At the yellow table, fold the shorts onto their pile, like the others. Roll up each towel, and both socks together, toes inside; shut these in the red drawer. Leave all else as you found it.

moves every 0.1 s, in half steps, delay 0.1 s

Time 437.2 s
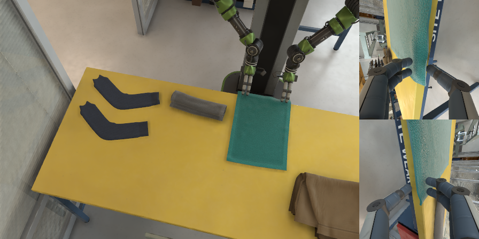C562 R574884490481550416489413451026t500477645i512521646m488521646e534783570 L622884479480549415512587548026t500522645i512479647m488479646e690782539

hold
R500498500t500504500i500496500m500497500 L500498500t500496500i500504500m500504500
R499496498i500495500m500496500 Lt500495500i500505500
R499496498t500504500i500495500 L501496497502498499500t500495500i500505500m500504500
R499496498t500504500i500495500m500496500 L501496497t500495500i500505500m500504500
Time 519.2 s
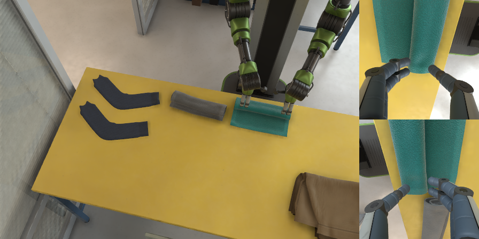C562 R569867469497599490477490403034t500474645i512525646m488525647e556786540 L617866457498599490522510597034t500526645i512475646m488475647e656786518

L503494508
hold
hold
R501500502
hold
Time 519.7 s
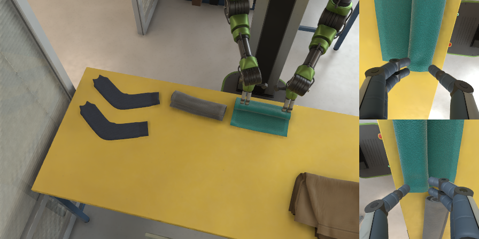C562 R569865470496599487477486404034t500474645i512525646m488525647e555786544 L617865459497599487522513597034t500526645i512475646m488475647e658786522

hold
hold
L500498504
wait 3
R503502508 L501504506
R503506512 L504508510
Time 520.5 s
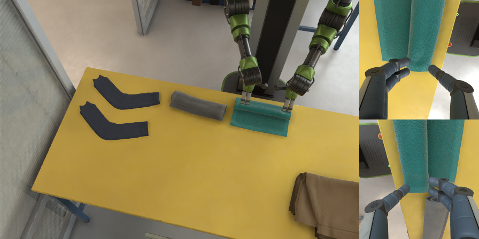C562 R569865470496599487477486404034t500474645i512525646m488525647e555786544 L617865459497599487522513597034t500526645i512475646m488475647e658786522

R504512518 L505514516499500498500
R504518521 L506518517
R504520521 L504520518
R504520518499500498500 L503522517
R504520514 L503522512
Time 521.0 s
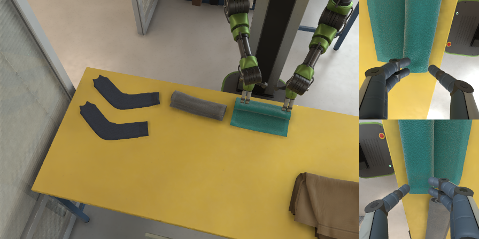C562 R570868474496599487477486404034t500474645i512525646m488525647e555786546 L618868462497599487522514597034t500526645i512475646m488475647e658787523

R503522512 L504522510
R502522511 L501522506
R501524509 L501522506
R501524506 L500522504
R501524502 L500522504
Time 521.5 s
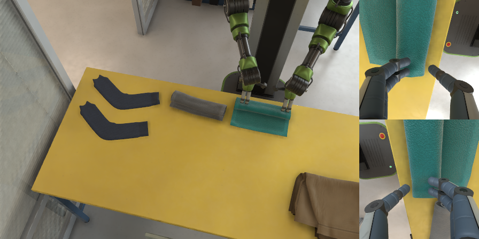C562 R570873476497599486477486404034t500474645i512525646m488525647e555786547 L619873464497599487522514597034t500526645i512475646m488475647e659787524

R501522502 L501522502
R500518500 L501518502
L501512502
hold
hold
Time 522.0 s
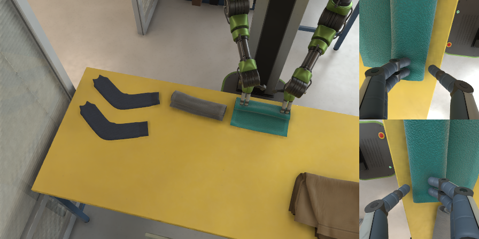C562 R570877476497599486477486404034t500474645i512525646m488525647e555786545 L619877464497599487522514597034t500526645i512475646m488475647e658786522

hold
L501500502500502500500
Li500500501
Ri500500501
hold
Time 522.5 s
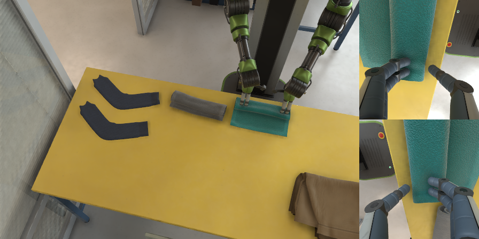C562 R570877476497599486477486404034t500474645i512525646m488525647e555786545 L619877464497599486523514596035t500526645i512475647m488475647e658786522

hold
Rm500501499
hold
Li500499500
Rm500501500
Lm500501500
Rm500501501
Ri500501499 Li500500499
hold
R500502504 L500500504
R502502511 L502500511
R503500517 L504500518
R506500525498500501500 L505500527498498501500
R506500529m500499500 L507502533i500500501
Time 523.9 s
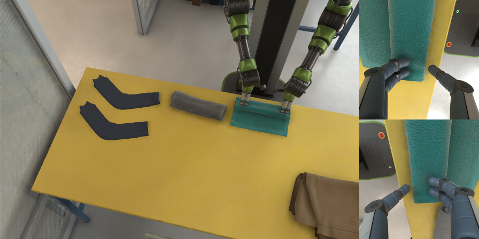C562 R571877477497599486477486404035t500474645i512526646m488526647e555786546 L619877465497599487523514596035t500526645i512475646m488475647e658787523

R507502531498498501500i500499500 L507502533
R507502526496498500500i500499501 L507502531496500500500
R507504522492500503500 L505504523490500504500i500501500
R504506518486500504500i500498501m500499500 L506506520484500505500
R503506517478500507500m500498500 L505506516478500507500
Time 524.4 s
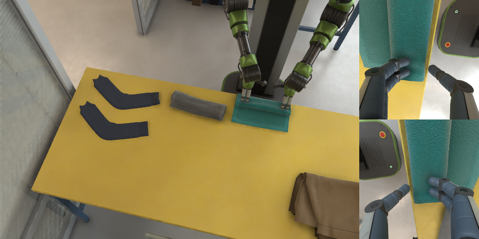C562 R572878482496598483478482404035t500474645i512526647m488526647e554787554 L620878471496598482522518596035t500526645i512474647m488475647e663787531

R503508517471500506500i500498500 L505508516471500506500
R503508517467500507500 L503508517467500507500i500502500
R503508517465500508500 L502508515466500510500
R503508517465500508500 L502508515468500509500
R504508514467500507500i500498499 L504508514468500509500
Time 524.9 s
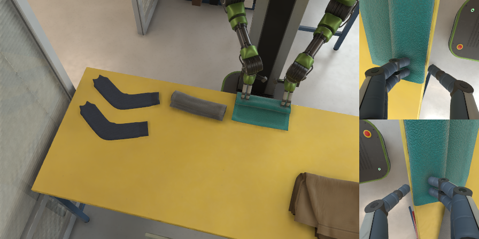C562 R572879485492593464479463409034t500474645i512525647m488525647e551786564 L621879473492593464521537591035t500526645i512474647m488475647e670786539

R504510514467500507500 L504508514468500509500
R504510514467500507500 L504510514466500510500
R502510515466500510500 L504510514466500510500i500502499
R504508514466500510500 L502510515466500510500
R504508514465500508500 L504508514465500508500
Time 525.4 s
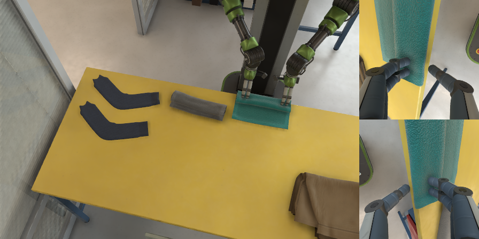C562 R573881487486579441482439423034t500474645i512525647m488525647e543784574 L621881476487580441518561578034t500526645i512475647m488475647e681783546

R504510514465498508500i500499499 L504510514465500508500
R503510512467498507500 L503510512465500508500
R503510512468500509500 L503510512466502510500i500501500
R502508511468500509500 L502508511468502509500
R504506510471500506500 L502506511472502508500
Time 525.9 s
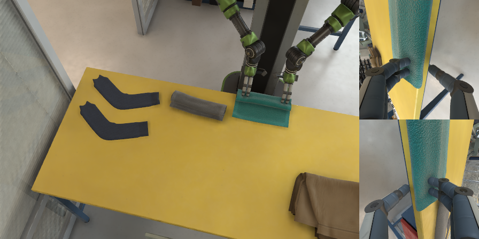C562 R573882489482563425486423438034t500474645i512525646m488525647e537783574 L622882478484563424514578562034t500526645i512475646m488475647e688782544

R503506508477498505500i500499500 L501504509478500507500i500501500
R501504506485500502500 L501504506484500505500
R501502502491500501500
hold
hold
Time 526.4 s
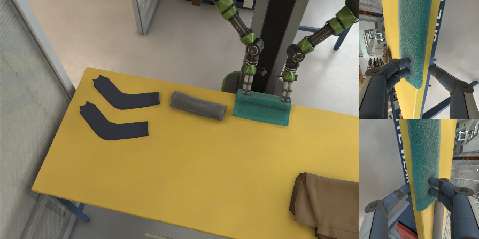C562 R574883490480550416489413451034t500474645i512525646m488525647e534783571 L622883479481550416511587549034t500526645i512475647m488475647e690782539

Ri500500501
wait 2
Rm500499499
Ri500499500 L499500498
hold
R499500498
hold
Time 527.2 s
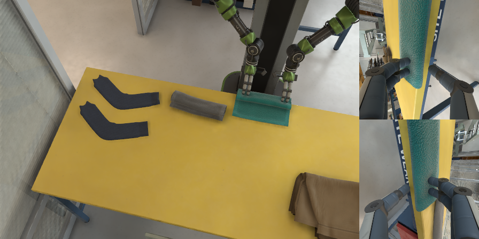C562 R574883490480550415489413452034t500474645i512525647m488525646e534783571 L622883479481550415511587548034t500526645i512475647m488475647e690782539

Rm500499500
hold
Ri500500499
Rt500504500i500495499m500497500 Lt500496500i500505500m500505500
Rt500505500m500496500 L500498500t500495500
R500498500i500495500 Lt500495500i500505500m500505500
R500496500t500505500i500495500m500496500 L500496500t500495500i500506500m500506500
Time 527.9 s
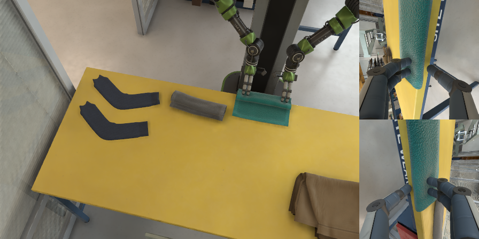C562 R574883490480550415489413452028t500477645i512522646m488523646e534783571 L622883479481550415511587548028t500523645i512478647m488477647e690782539

Rt500505500i500495500m500496500 L500496500t500495500i500506500m500506500
R500496500t500505500i500495500m500495500 L500496500t500495500i500506499m500507499
R500496500t500505500i500494500m500495500 L500496500t500495500i500507499m500507499
R500494500t500505500i500494499m500495500 L502496499t500495500i500507499m500507499
Rt500505500i500493499m500494500 L502496499t500495500m500507499
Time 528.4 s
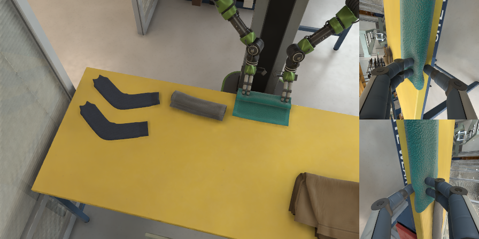C562 R574882490480550415489413452016t500485645i512518647m488519647e534783571 L622882478481550415511587548015t500515646i512484647m488483647e691781539

R499496498t500505500i500493499m500494499 L502496499t500495500i500506499m500507499
R499496498t500505500i500493499m500493499 L500496500t500494500i500507499m500507499
R499496498t500505500i500493499m500493499 L499496498t500494499m500507499
R500496500t500506500i500492499 L499496498t500498499i500507499m500508499
Rt500501499i500492499m500493499 Lt500496498i500504498m500504498
